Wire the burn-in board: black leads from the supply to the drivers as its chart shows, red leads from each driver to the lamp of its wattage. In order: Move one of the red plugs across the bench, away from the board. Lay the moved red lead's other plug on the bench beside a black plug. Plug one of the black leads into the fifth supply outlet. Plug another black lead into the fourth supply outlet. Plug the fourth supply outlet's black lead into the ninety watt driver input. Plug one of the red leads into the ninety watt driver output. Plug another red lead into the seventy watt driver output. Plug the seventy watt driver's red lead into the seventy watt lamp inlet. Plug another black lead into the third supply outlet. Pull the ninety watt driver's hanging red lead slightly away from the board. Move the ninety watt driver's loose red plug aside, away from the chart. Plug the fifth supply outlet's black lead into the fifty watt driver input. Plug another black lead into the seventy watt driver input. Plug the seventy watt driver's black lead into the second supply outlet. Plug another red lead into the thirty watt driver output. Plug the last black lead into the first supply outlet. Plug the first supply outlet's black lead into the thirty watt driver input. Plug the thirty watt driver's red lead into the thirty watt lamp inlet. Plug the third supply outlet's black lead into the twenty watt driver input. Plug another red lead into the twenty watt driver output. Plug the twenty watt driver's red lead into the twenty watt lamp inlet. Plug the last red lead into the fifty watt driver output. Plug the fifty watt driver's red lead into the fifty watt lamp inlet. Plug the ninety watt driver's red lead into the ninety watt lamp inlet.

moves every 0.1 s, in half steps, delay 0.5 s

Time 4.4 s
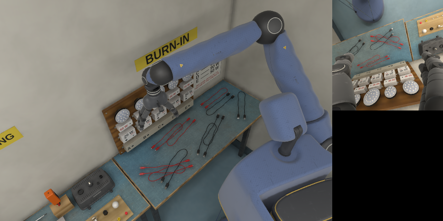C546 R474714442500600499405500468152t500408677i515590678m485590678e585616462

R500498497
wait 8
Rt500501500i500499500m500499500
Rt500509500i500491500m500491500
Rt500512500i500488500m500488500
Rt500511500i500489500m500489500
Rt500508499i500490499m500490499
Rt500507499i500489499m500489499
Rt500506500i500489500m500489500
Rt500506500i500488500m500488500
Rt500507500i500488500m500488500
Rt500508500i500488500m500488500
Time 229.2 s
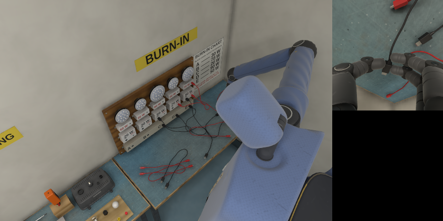C546 R599833578509598519402505519009t500484659i515515659m485516661e658680509

R528420538t500507496i500496498m500492496
R523412534
R520412525t500509495i500495498m500490496
R514414520t500510494i500494497m500489495
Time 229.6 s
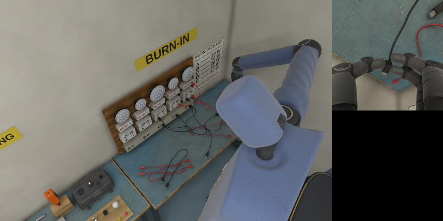C546 R607822590509598519402505519009t500484659i515515659m485516661e662678507

R512428511499502499500t500512493i500493496m500488494
R509440508t500513493i500492496m500487494
R504460504t500514491i500491495m500486493
R501474501t500513492i500493496
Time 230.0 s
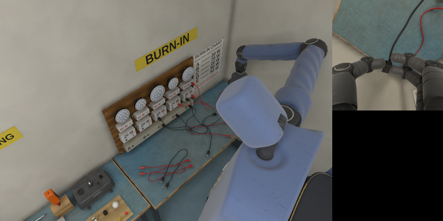C546 R612805598509598519402505519009t500484659i515515659m485516661e666675503

Rt500510494i500495498m500488495
R500492497
hold
hold
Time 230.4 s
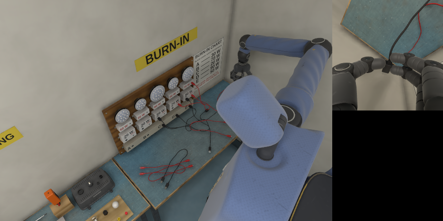C546 R614794600509598519402505520008t500484659i515513659m485516661e669674502

hold
hold
hold
hold
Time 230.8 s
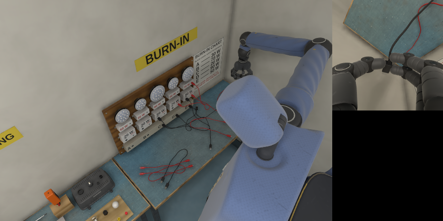C546 R614792601510598518402506520008t500484659i515513659m485516661e668674502

hold
hold
hold
hold
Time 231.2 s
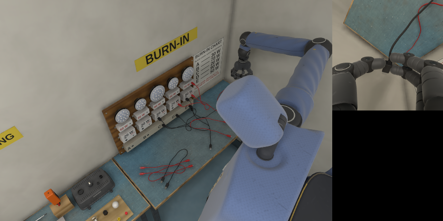C546 R614792601510598519402506520008t500484659i515513659m485516661e668674502

hold
hold
R506484494
R511470491
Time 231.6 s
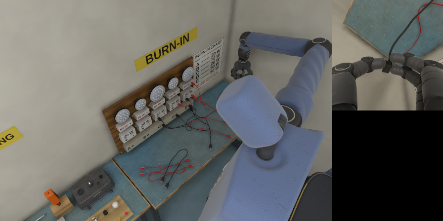C546 R614792601510598519402506520008t500484659i515513659m485516661e668674502

R515458490
R518454490
R520448488
R521446487
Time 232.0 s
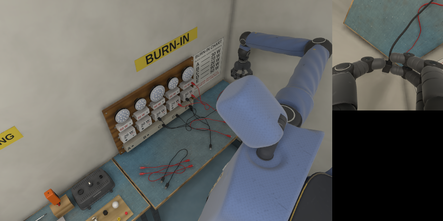C546 R615791601510598519402506520008t500484659i515513659m485516661e669674502

R522440488t500511493i500494496
R522438488t500513493i500493496m500486494
R522436488t500514492i500492495m500485493
R524438487t500515491i500491495
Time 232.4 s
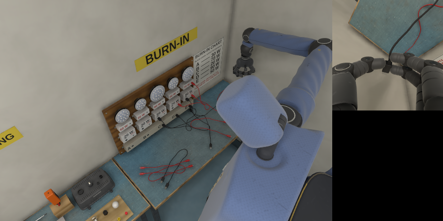C546 R618782599509598519402506520008t500484659i515513659m485516661e673673498

R520450488m500484492
R513464490
R510470493t500513492i500492496m500485493
R511472494t500511494i500495497m500487494
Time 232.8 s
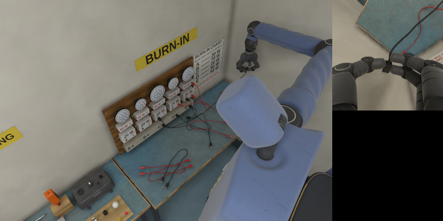C546 R623770597509598519402505520008t500485659i515513659m485516661e678672494

R511470494
R511468491
R513468490
R513466490
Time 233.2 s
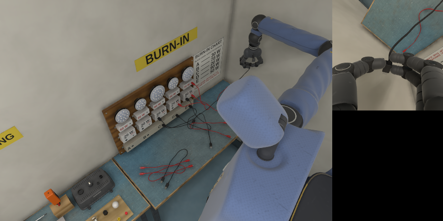C546 R626762596509598519402506520007t500485659i515513659m485516661e680672492

R513464490e501458496
R515460490e503456494
R518454490e504454490
R518452490e503460491
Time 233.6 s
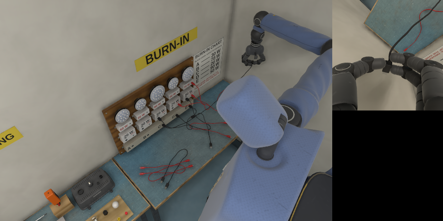C546 R628756595510598519402506520008t500485659i515513659m485516661e682668491

R518446490500498500500e503460491
R518448490t500512493i500493496m500486494e503458491
R513462490t500514492i500491495m500485493e500470494
R510474493t500515491m500484492e496484501
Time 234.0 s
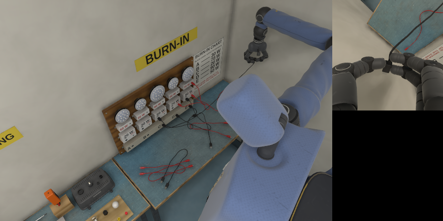C546 R632749593510598519402506520008t500485659i515513659m485516661e684659489

R504488496e494498506
Rt500514491e494504506
Rt500511493i500494496m500487494
Rt500512493i500493496m500486494
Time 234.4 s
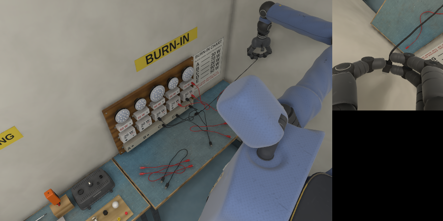C546 R634740592510598519402506519008t500485659i515514660m485516661e685650486

Rt500511493i500494496m500487494
hold
hold
hold
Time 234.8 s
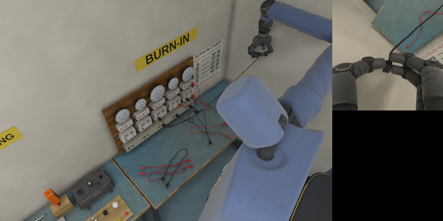C546 R635740592510598519402506519008t500485659i515513659m485517661e685650485

hold
hold
hold
hold
